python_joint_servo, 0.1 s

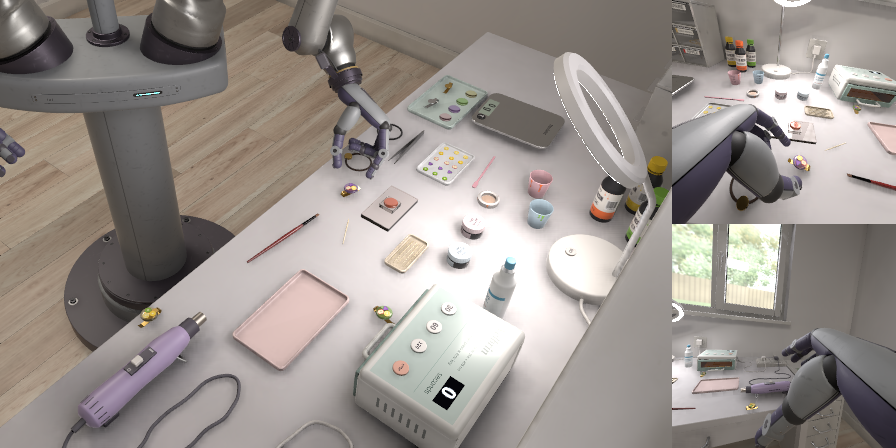R joints 10 29 124 124 47 -141, 510 -81 218, 32 66 -68, 85 12 51, 106, tips 16 -12 136, 28 115 137, 5 116 138, -18 116 134. L joints 39 31 145 -6 -55 37, 390 455 39, 55 -35 -75, -45 -89 8, 24, tips 17 -19 137, 25 -83 138, 5 -36 99, -11 -30 88. Camera 1302 221 835, -69 15 -71, 18 98 4
right.servo_j([0.177, 0.510, 2.167, 2.163, 0.818, -2.455])
right.gripper.move(0.106)
right.move_thumb(0.016, -0.012, 0.136)
right.move_index(0.028, 0.115, 0.137)
right.move_middle(0.005, 0.116, 0.138)
right.move_ring(-0.018, 0.116, 0.134)
left.servo_j([0.675, 0.547, 2.530, -0.108, -0.952, 0.653])
left.gripper.move(0.024)
left.move_thumb(0.017, -0.019, 0.137)
left.move_index(0.025, -0.083, 0.138)
left.move_middle(0.005, -0.036, 0.099)
left.move_ring(-0.011, -0.030, 0.088)

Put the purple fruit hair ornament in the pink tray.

left.servo_j([0.667, 0.556, 2.524, -0.098, -0.954, 0.652])
left.gripper.move(0.022)
left.move_thumb(0.017, -0.021, 0.137)
left.move_index(0.025, -0.082, 0.138)
left.move_ring(-0.011, -0.031, 0.088)
